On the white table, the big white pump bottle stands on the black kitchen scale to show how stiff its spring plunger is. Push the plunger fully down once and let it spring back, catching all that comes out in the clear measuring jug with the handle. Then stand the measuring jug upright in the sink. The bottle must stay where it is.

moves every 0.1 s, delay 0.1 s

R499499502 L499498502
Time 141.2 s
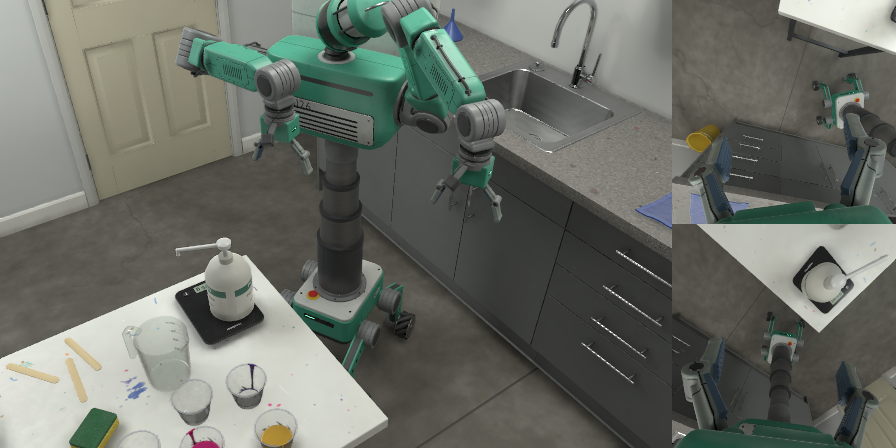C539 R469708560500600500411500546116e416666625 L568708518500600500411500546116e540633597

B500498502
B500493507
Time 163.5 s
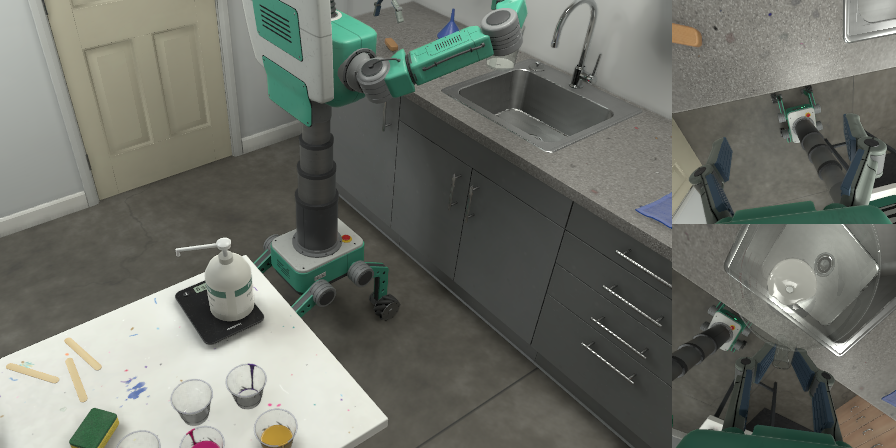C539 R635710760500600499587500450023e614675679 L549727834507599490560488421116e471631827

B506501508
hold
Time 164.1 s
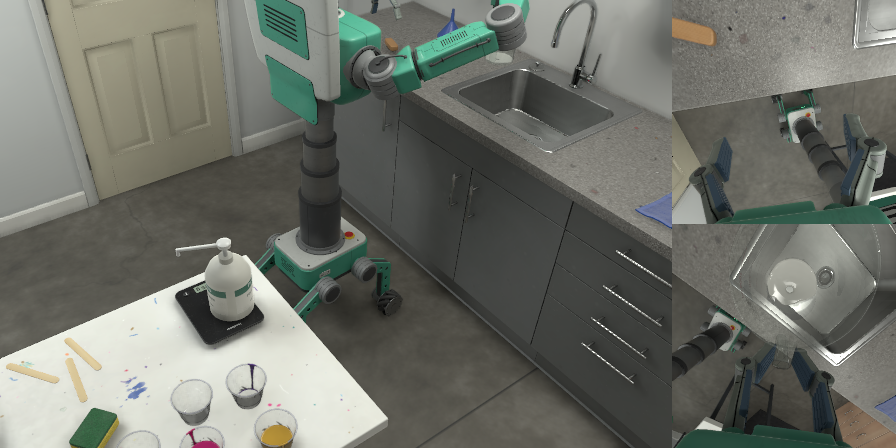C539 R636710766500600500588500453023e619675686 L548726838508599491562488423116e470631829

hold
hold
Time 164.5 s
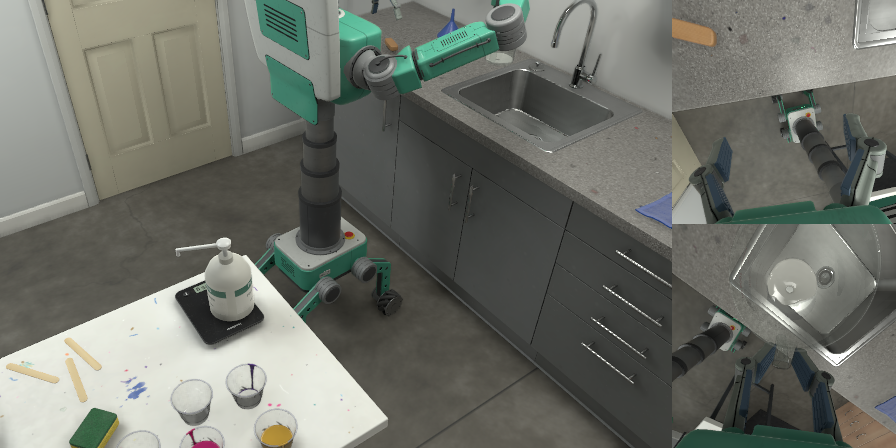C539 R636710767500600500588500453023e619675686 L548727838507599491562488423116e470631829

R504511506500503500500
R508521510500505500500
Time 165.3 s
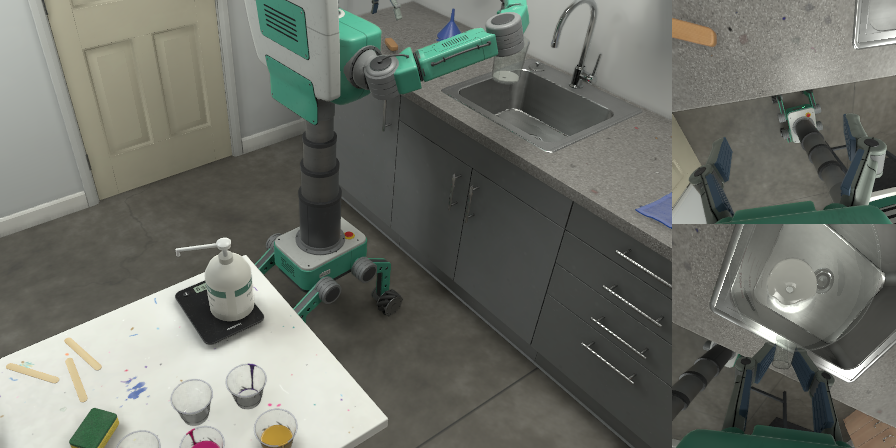C539 R646733777499600499579500439023e621685695 L548727838507599491562488423116e470631829

R510553512501507500500
R507554508501504500500
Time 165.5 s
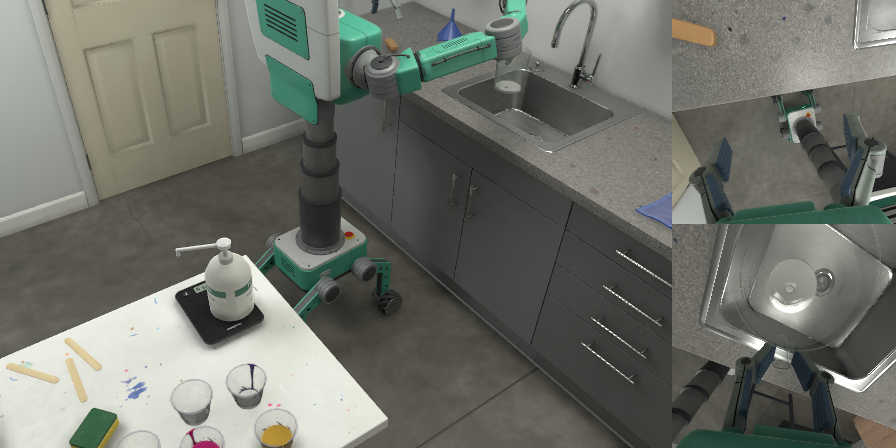C539 R649745780500600499575500433023e622690699 L548727838507599491562488423116e470631829

R505555506
R502555503
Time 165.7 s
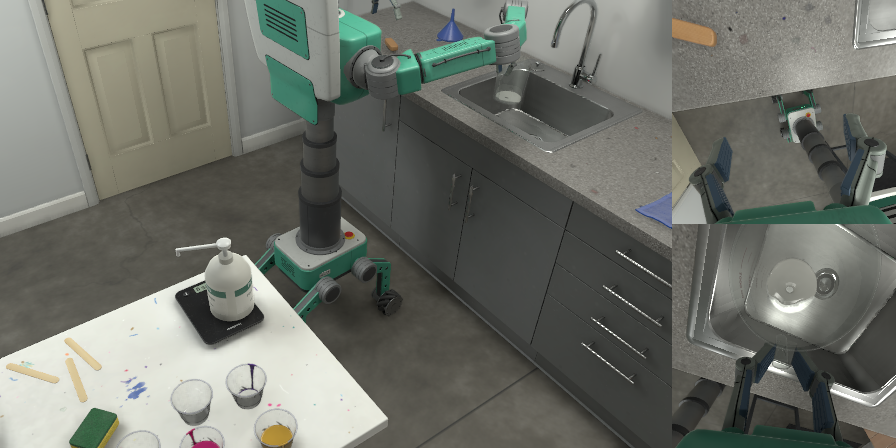C539 R651757782499600500572500431023e622695702 L548727838507599491562488423116e470631829

R500554501
R499548500
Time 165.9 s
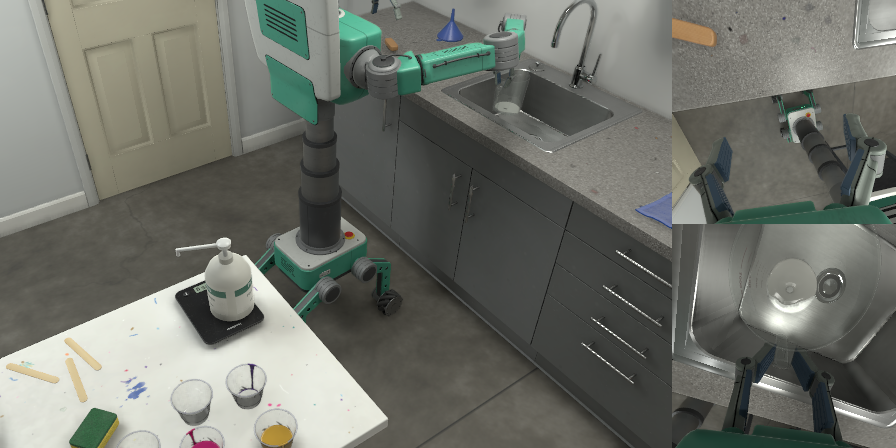C539 R652769783499600500572501431023e623701704 L548727838507599491562488423116e470631829

R498541500500500499500
R498529500
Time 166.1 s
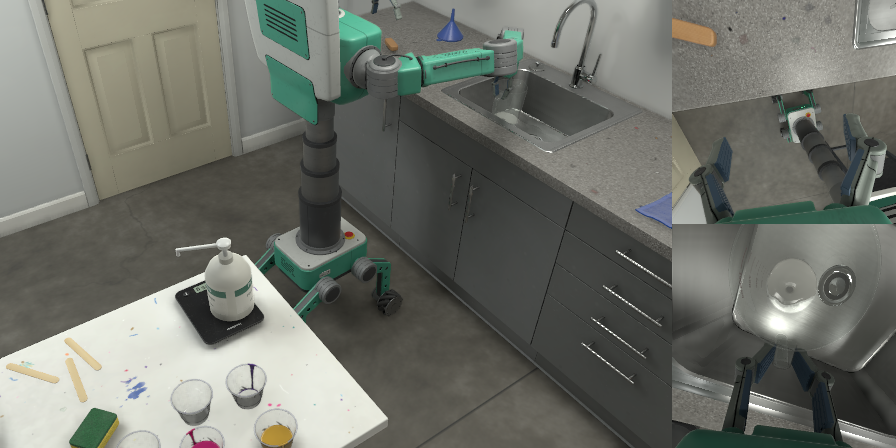C539 R652780783499600500572501431023e623707705 L548727838507599491562488423116e470631829

R498519500
R499511499
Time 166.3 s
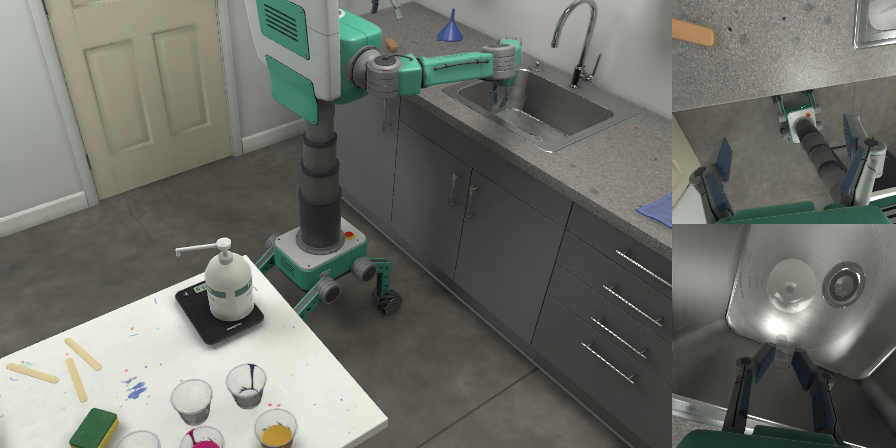C539 R652787783499600499572500431023e623710706 L548727838507599491562488423116e470631829

R498508499
R499503500
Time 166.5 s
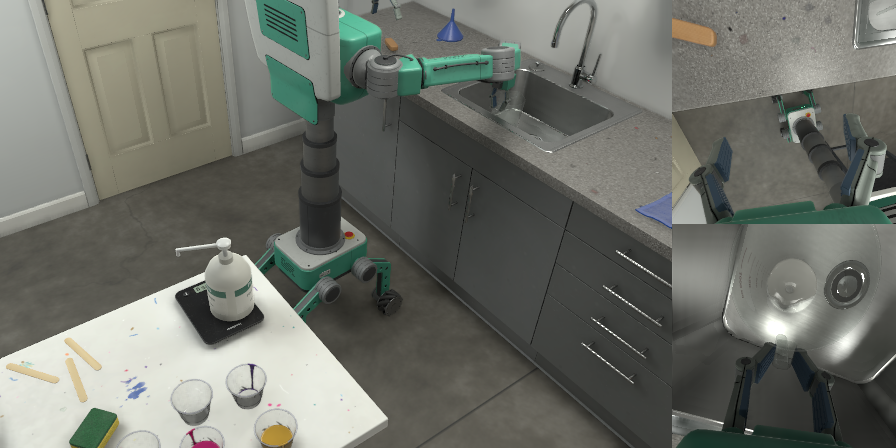C539 R652790783499600500572500431023e623712706 L548727838507599491562488423116e470631829

hold
hold
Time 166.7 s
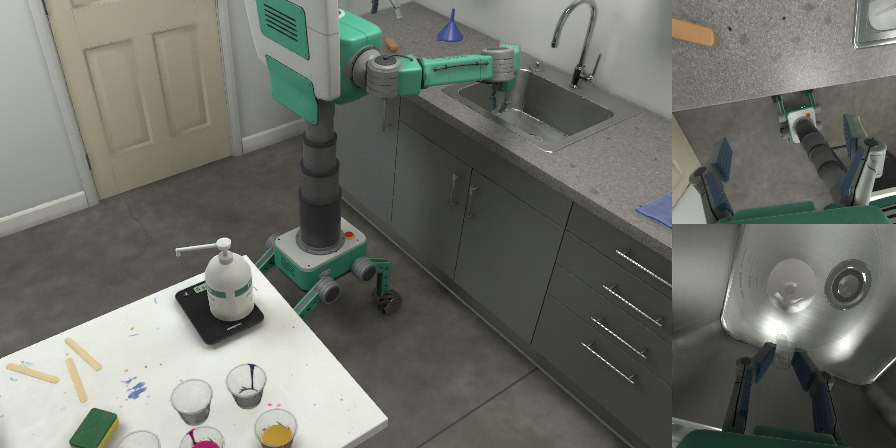C539 R652791783500600500572500431023e623712707 L548726838508599491562488423116e470631829

hold
R499500499500500500527
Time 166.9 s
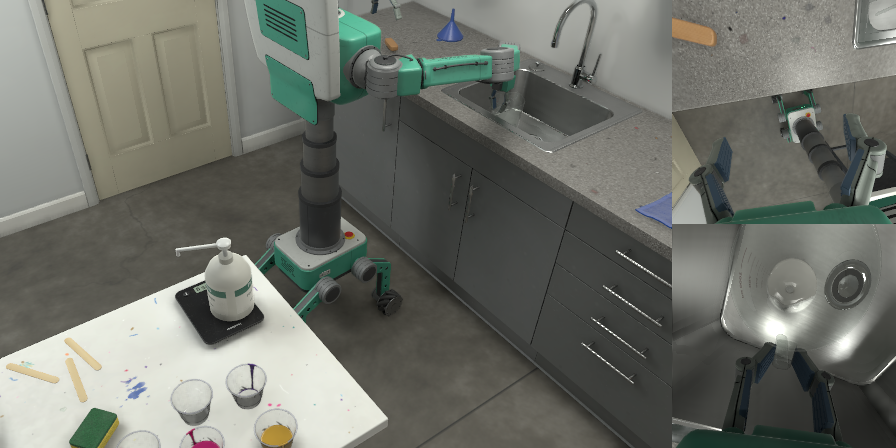C539 R652791783500600500572500431023e623713707 L548726838508599491562488423116e470631829

hold
hold
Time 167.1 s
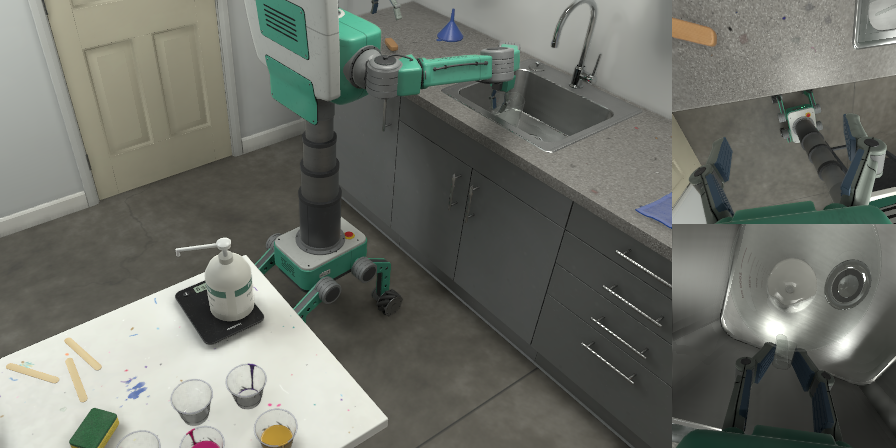C539 R652791783500600499572500431023e623713707 L548726838508599491562488423116e470631829

hold
hold
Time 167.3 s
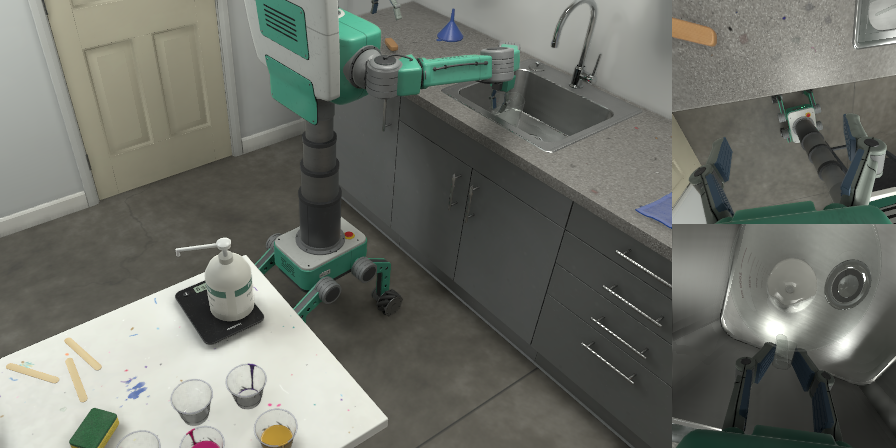C539 R652791783500600500572500431023e623713707 L548727838508599490562488423116e470631829

hold
R498498500
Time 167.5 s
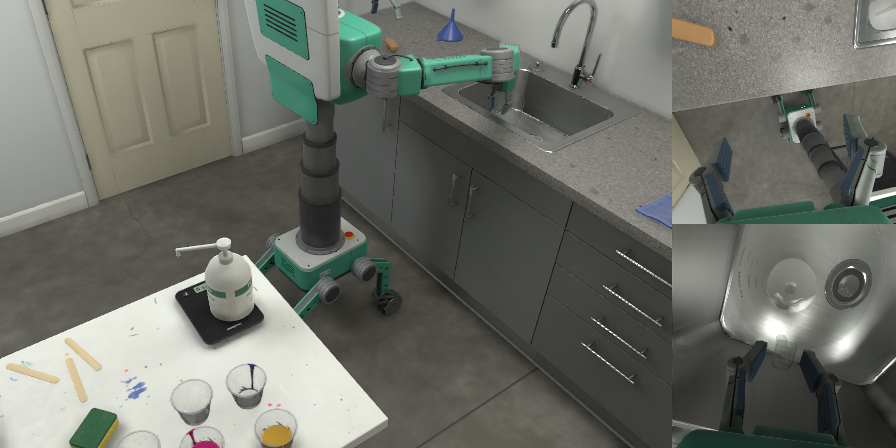C539 R652792783500600499572500431050e623713707 L548727838507599490562488423116e470631829

hold
R498494500500500500540
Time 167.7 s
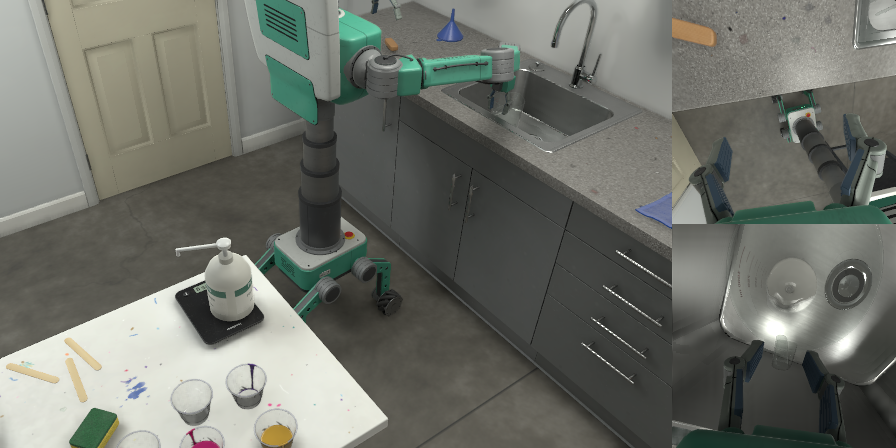C539 R652792783500600499572500431050e623713707 L548727838507599490562488423116e470631829

R499487499500500500540
R499475499500500500540
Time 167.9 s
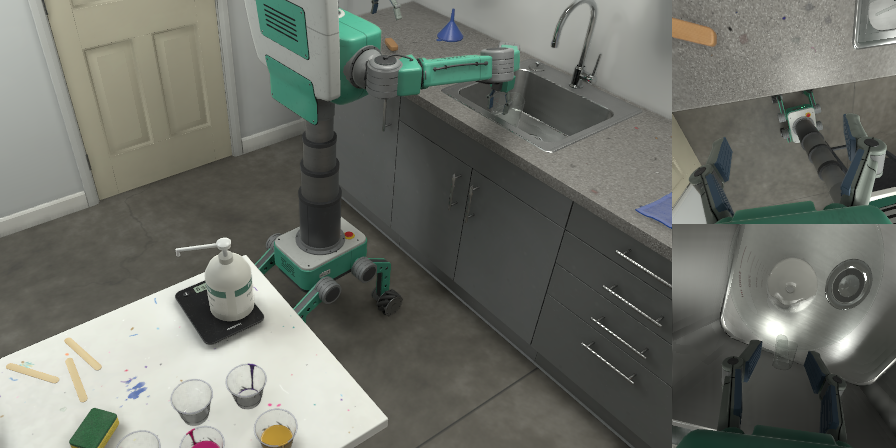C539 R652791783500600499572500431063e623713707 L548727838507599491562488423116e470631829

R498462499500500500529
R493453496
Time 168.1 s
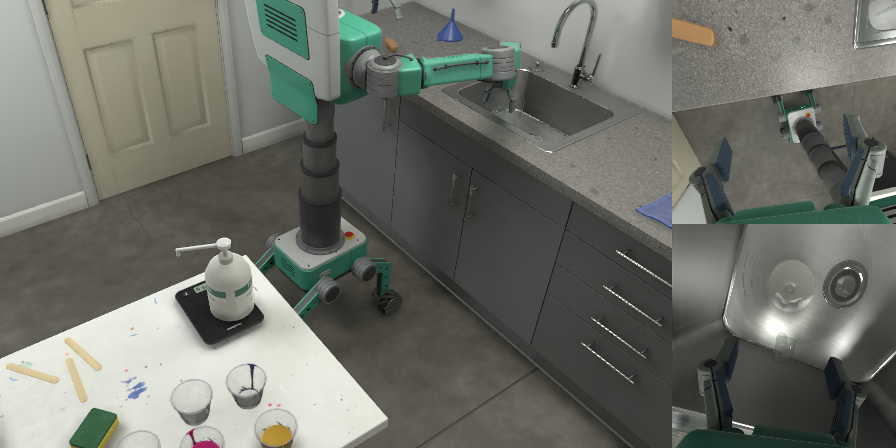C539 R652787783500600499572500431103e623710706 L548727838507599490562488423116e470631829

R485449490
R479452486
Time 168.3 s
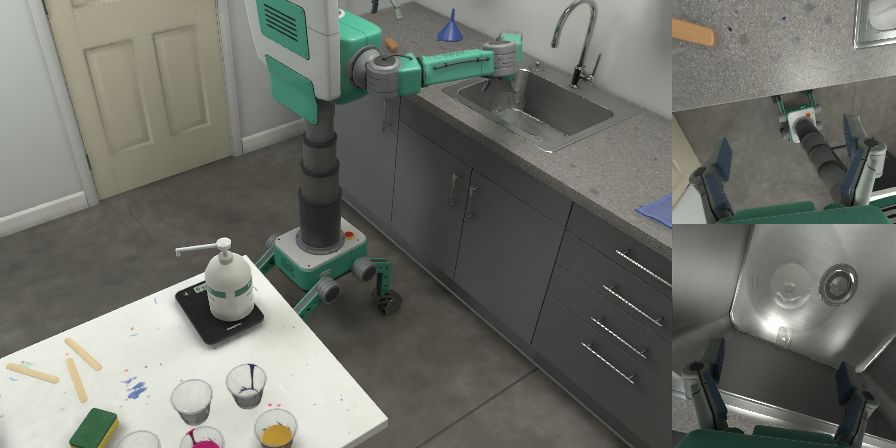C539 R651778782500600500572500431116e623705704 L548727838507599490562488423116e470631829

R477458484
R479468485
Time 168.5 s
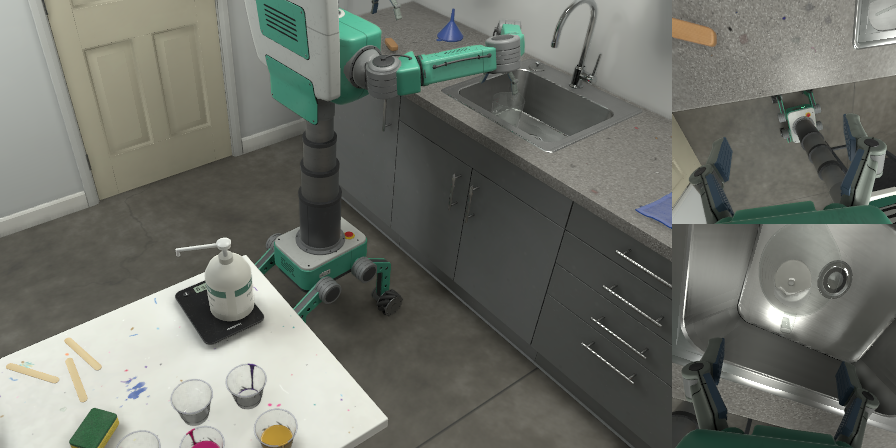C539 R647768780500600500572500431116e624699699 L548727838507599490562488423116e470631829

R484478489
R490488494
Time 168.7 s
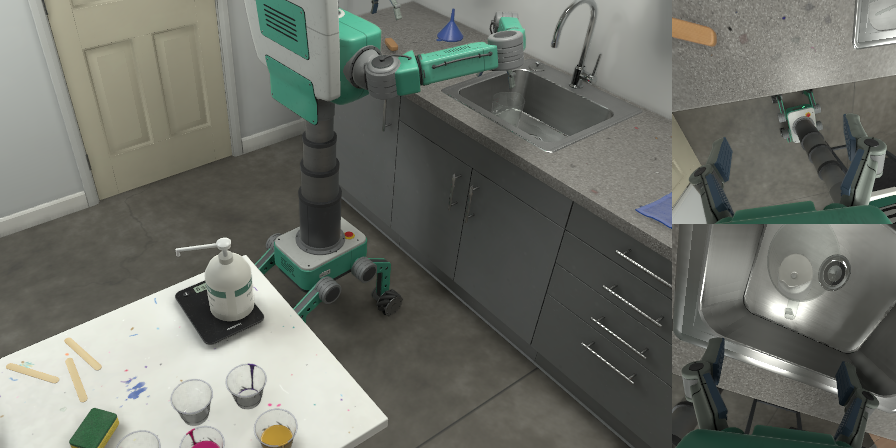C539 R643761776500600500572500431116e624695694 L548726838508599490562488423116e470631829

R496494498
hold
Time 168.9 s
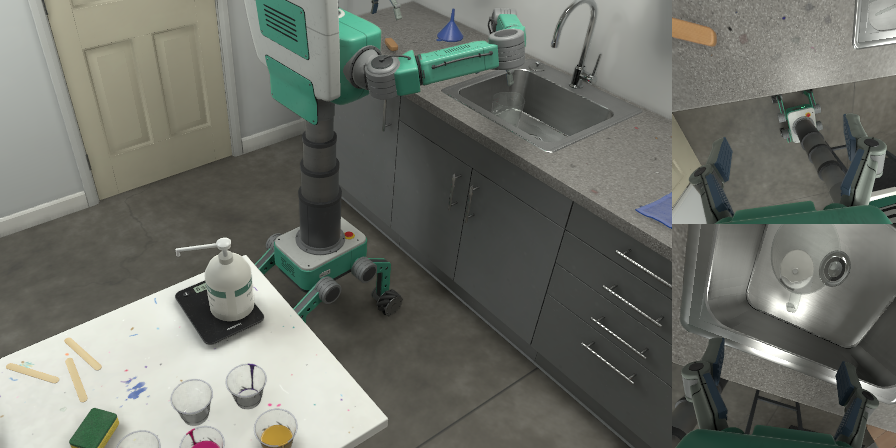C539 R641758775500600500572500431116e624694692 L548726838508599490562488423116e470631829

hold
hold
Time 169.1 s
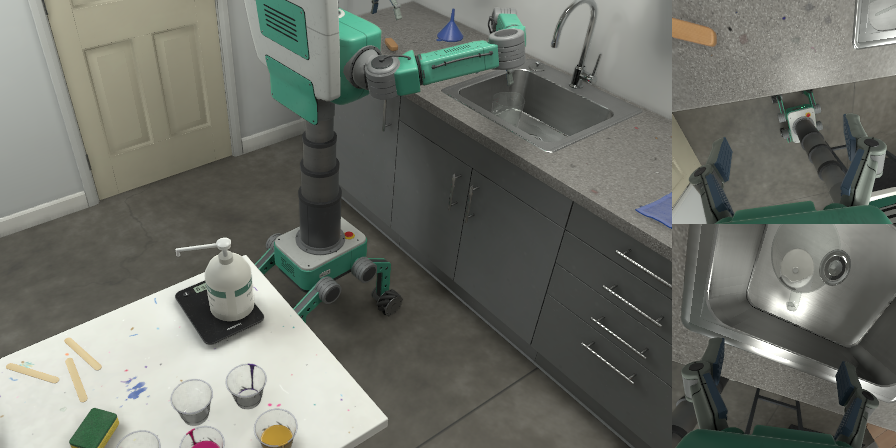C539 R641758775500600500572500431116e624694692 L548727838507599490562488423116e470631829

hold
hold
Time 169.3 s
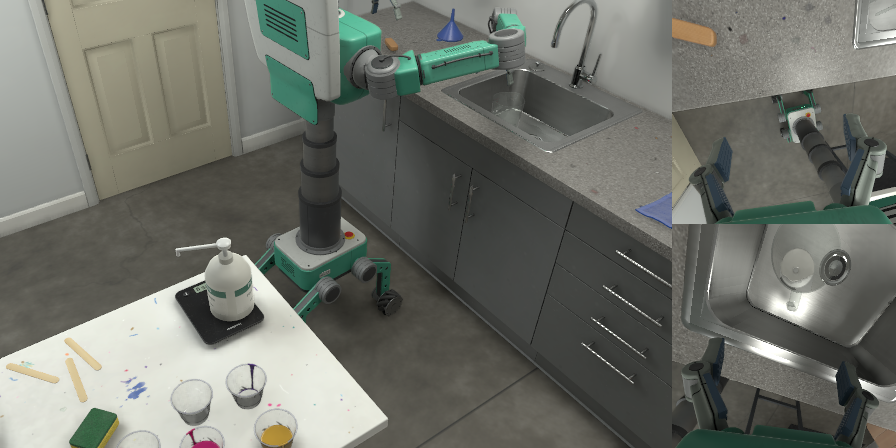C539 R641758775500600500572500431116e624694692 L548727838507599491562488423116e470631829

hold
hold
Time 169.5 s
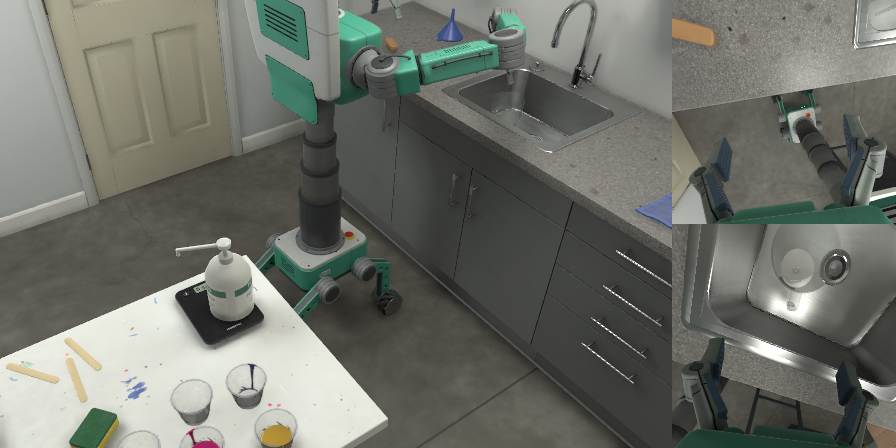C539 R641758775500600500572500431116e624694692 L548727838507599491562488423116e470631829

hold
hold
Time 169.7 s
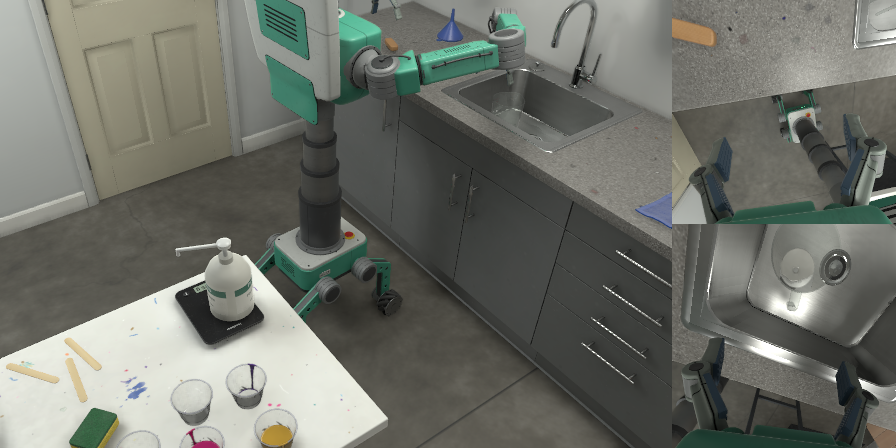C539 R641758775500600499572500431116e624694692 L548727838507599491562488423116e470631829

hold
hold
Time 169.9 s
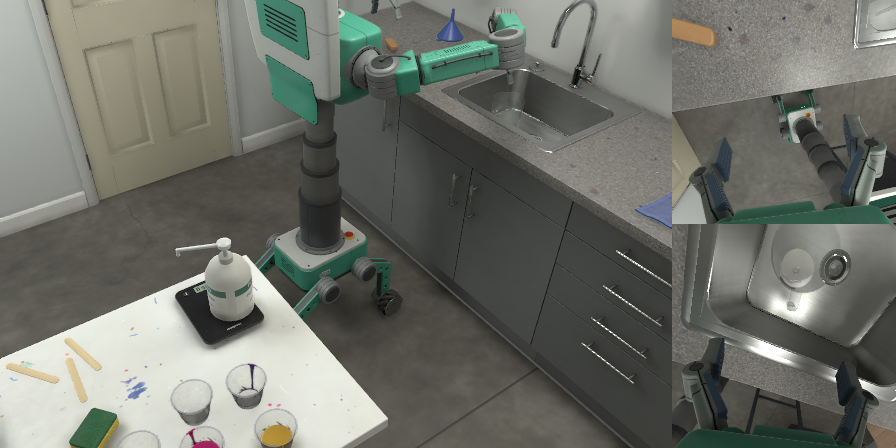C539 R641758775500600499572500431116e624694692 L548727838507599491562488423116e470631829

hold
hold
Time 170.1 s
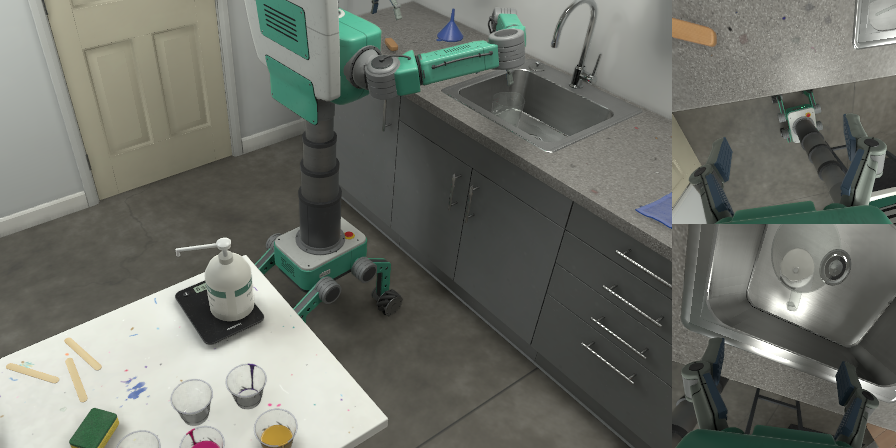C539 R641758775500600499572500431116e624694692 L548727838507599491562488423116e470631829

hold
hold
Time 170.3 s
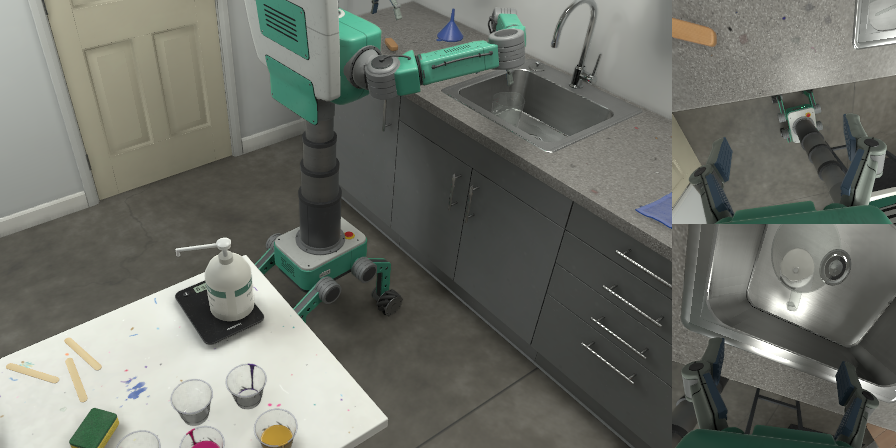C539 R641758775500600499572500431116e624694692 L548727838507599491562488423116e470631829

done
